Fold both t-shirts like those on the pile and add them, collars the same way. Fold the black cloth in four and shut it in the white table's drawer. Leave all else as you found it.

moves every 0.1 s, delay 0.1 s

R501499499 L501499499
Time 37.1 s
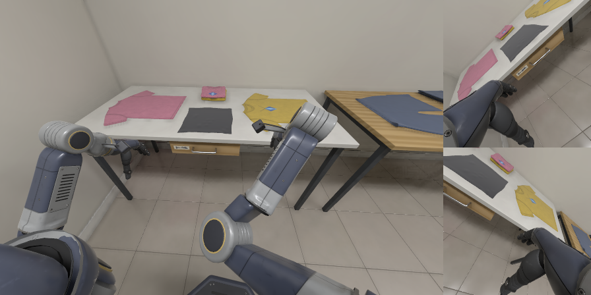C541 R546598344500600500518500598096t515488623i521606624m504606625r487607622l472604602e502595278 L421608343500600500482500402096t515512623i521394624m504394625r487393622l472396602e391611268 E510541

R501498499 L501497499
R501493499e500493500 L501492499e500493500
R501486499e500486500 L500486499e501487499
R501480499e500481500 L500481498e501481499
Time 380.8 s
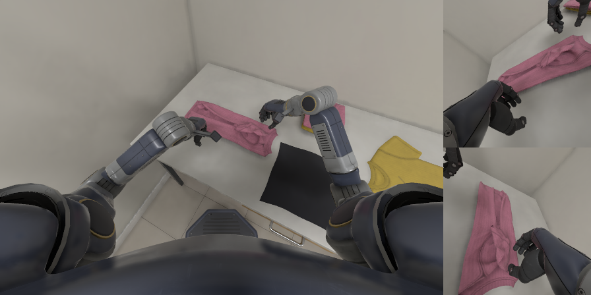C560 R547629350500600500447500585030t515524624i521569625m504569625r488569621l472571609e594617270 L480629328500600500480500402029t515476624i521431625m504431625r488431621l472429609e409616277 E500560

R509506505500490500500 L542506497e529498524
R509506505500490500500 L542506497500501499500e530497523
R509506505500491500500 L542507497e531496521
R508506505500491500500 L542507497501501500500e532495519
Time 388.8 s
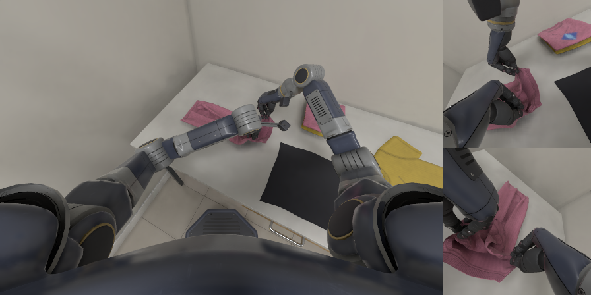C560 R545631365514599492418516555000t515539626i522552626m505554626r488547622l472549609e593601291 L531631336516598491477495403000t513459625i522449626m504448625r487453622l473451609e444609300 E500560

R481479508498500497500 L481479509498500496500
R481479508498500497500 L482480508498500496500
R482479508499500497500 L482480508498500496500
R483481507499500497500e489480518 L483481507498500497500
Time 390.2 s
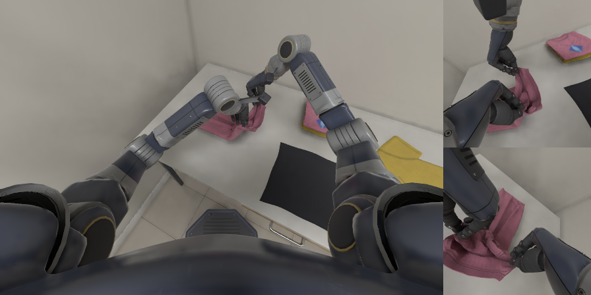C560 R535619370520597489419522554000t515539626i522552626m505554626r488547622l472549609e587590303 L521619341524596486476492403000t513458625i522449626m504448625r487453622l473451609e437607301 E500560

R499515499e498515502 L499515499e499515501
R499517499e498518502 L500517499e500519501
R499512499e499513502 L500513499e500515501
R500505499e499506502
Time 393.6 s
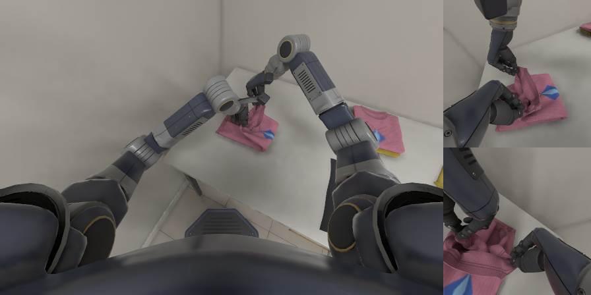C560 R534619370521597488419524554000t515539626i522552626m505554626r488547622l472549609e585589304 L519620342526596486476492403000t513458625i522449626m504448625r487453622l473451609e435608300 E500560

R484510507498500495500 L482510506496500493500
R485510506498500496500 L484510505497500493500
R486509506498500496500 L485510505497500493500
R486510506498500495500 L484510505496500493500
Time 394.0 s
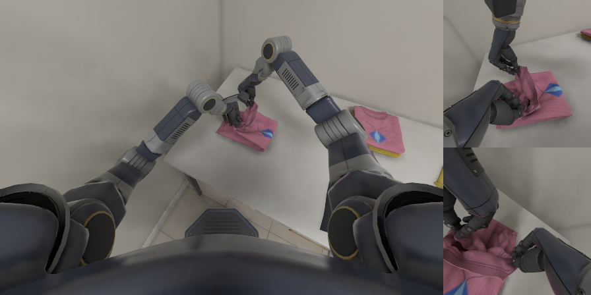C560 R527625374528595484421532553000t515539626i522552626m505554626r488547622l472549609e576586309 L512625345537591480475489404000t513458625i522449626m504448626r487453622l473451609e429616291 E500560

R486510506498500495500 L484510505496500493500
R487510505498500496500 L487511504497500493500
R490511504499500497500 L489512503497500494500
R491511503499500497500 L490512502497500494500
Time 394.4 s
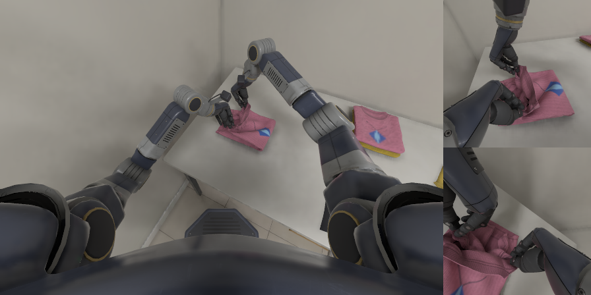C560 R522629376534592481424539552000t515539626i522552626m505553626r488547622l472549609e568585313 L507629347547585475473487405000t513458624i522449626m504448626r487453622l473451609e426620284 E500560

R491511502499500497500 L491512503497500494500
R491511503499499498500 L490512503497500494500
R492512503499499498500 L490512503497500494500t507465481
R491511503499500497500 L490512502497500495500
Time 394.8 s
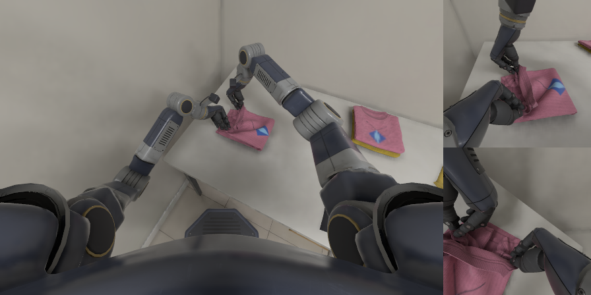C560 R519634378538590480425543551000t515539626i522552626m505553626r488547622l472549609e563584314 L503634348553580471472485405000t513458624i522449626m504448626r487453622l473451609e426623280 E500560

R491510503499500497500 L491511502497500495500
R495506501499500498500 L494506501498499496500e497500497
hold
hold
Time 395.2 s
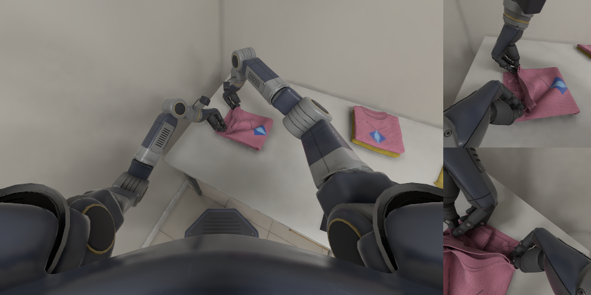C560 R516638379541588478427547550000t515539626i522552626m505553626r488547622l472549609e556583315 L500638349559574468471483406000t513458624i522449626m504448626r487453622l473451609e425624276 E500560

L501500499
hold
hold
hold
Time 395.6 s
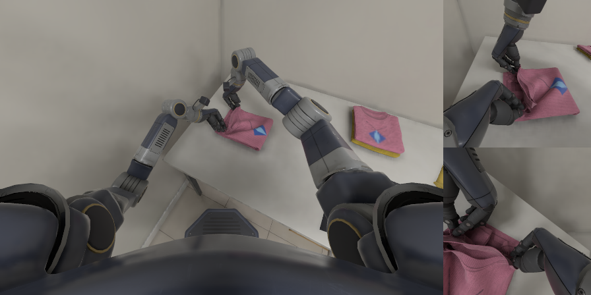C560 R516638379541588478427547550000t515539626i522552626m505553626r488547622l472549609e556583315 L500639349559574469471483406000t513458624i522449626m504448626r487453622l473451609e425624276 E500560

hold
L501500499
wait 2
L500499499
Rt504535483i498480491m500490495r500502500l500502500 L500498499500501501500t506469484i497517492m500508495r500498500l499499501
R500498499501500501500t502517492i499494496m499500497r500507500l499507501 L499498499501501502500t504487493i499502498m500499498r500492500l498491501
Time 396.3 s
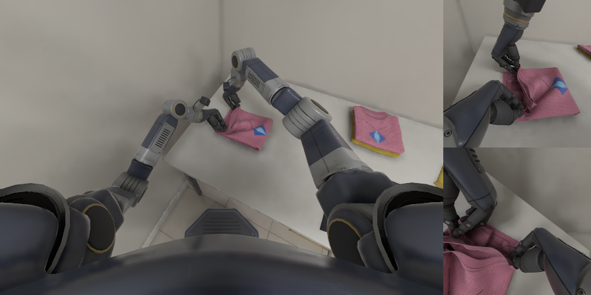C560 R516638379541588478427547550000t515539626i521552626m505553626r488547622l472549609e556583315 L500639349559574468471483406000t513458624i522449626m504447626r487453622l472450609e425624277 E500560

R500498499501500502500t500495498i500510500m499511499r499520502l499518501 L499498499502500503500t503508499i499489500m500489499r499480502l499485501
R500498499501500502500t500486499i501514500m499514500r500515500l500519500 L499497500502500503500t502517501i498484501m501486500r500486500l500482500
R500497499501500502500t500483500i500516499m500513500r501508499 L500497500501500503500t503520501i498484499m501487500l501490499
R500497499502500503500t500488500i500509499m500506500r500506499l501506499 L500498499501500503500t501512501i499491499m500494500r501495499l501494499
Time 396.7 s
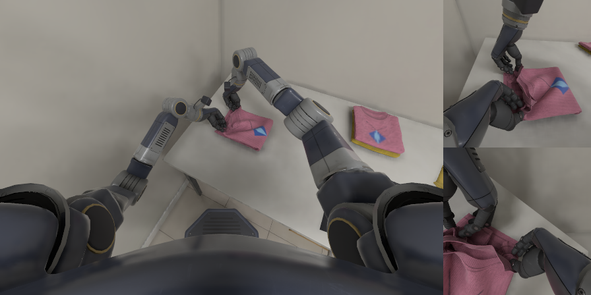C560 R515638380539590479426544550018t515532624i521563626m504565626r487564622l472567610e557584315 L499638350556577470471484406016t515468624i521437626m504435625r487437622l471434610e424624278 E500560

R497499500502500504500t500497500i500502499r500505500 L498498500502500504500t500504500i500497499l501497499
R494500501503500506500i500499500m500499500 L494497501503500505500r500496500
R491500503504500507500 L492497502504500507500t500499500
R490499504505500508500 L492498503504500507500t500499500i500501500
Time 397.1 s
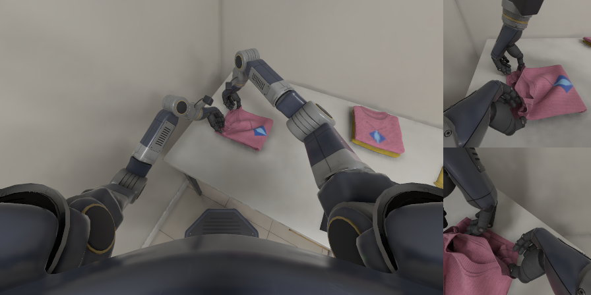C560 R513638381531594483422535552028t515525624i521568625m504568625r488569622l472570609e560586313 L497637350549583473473485405028t515475624i521432625m504432625r488432622l473430609e423622279 E500560

R490499503505500508500 L492498503504500507500
R491500503504500508500 L492498503504500507500
R491500504504500508500e504504498 L492498502504500507500
R490500504505500508500 L492498502504500508500
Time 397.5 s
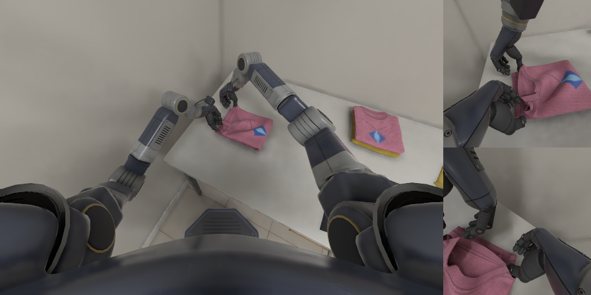C560 R508638383521597489419524554028t515526624i521568625m504568625r488569622l472570609e561589312 L493637352541588478474488404027t515474624i521432625m504432625r488432622l473430609e423621280 E500560

R490500503505500508500 L492498503504500508500
R490500503504500508500 L493497503504501507500
R494495502504500507500 L494494501504501508500
R500486499503500505500 L496487498505500509500
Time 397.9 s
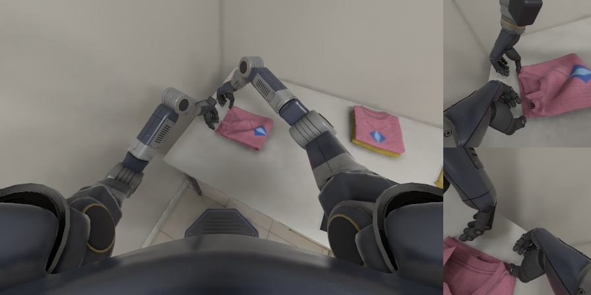C560 R503638385509599495417510555028t515526624i521568625m504568625r488569622l472570609e563591311 L489636354530594483475491404027t515474624i521432625m504432625r488432622l473430609e421619282 E500560

R504479497502500504500 L499482496506500510500
R505477496502500504500 L499480496506500510500
R505478496502500503500 L499480496505500510500e498485515
R505478496502500503500 L499480497505500510500e498484516
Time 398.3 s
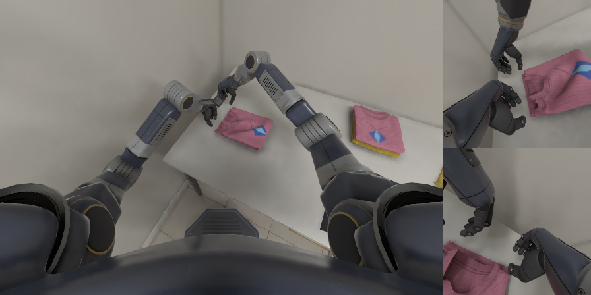C560 R504629385503600499417503555028t515526624i521568625m504568625r488569622l472570609e567592310 L488629353516598491476495403027t515474624i521432625m504432625r488432622l473430609e421616287 E500560

R503483497501500503500 L499485498504500508500
R502492498 L500492498
R500498499500500500500
R500499499
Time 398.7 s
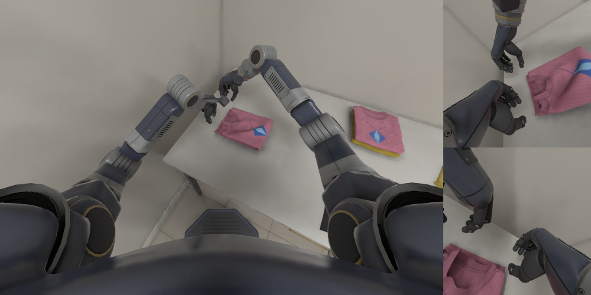C560 R506624384500600500417500555028t515526624i521568625m504568625r488569622l472570609e570592309 L487624353507600495476497403027t515474624i521432625m504432625r488432622l473430609e420611292 E500560

hold
R502501497500498500500t500495500i500505500m500505500r500504500l500505500 L503502499501497500500t500505500i500495500m500496500r500495500l500495500
R507505495500495500500 L508506498501493501500
R510508494500493500500t500496500 L513508497501490502500t500504500
R511509494500492500500 L515509497501489502500
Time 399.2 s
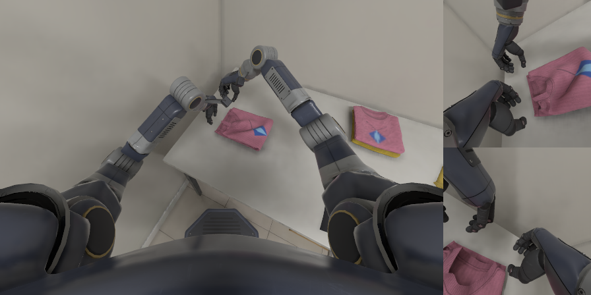C560 R507625383500600500415500552035t515522624i521572625m504571625r488572622l472574609e571593309 L489625353507600496481498402034t515478624i521429625m504429625r487428622l473426609e422612292 E500560

R511509494500492500500r500501500 L514509497501489502500
R511509494500492500500 L514509497501489502500
R510508494500491500500 L514509497501488502500
R511508494500491500500 L513509497501488503500
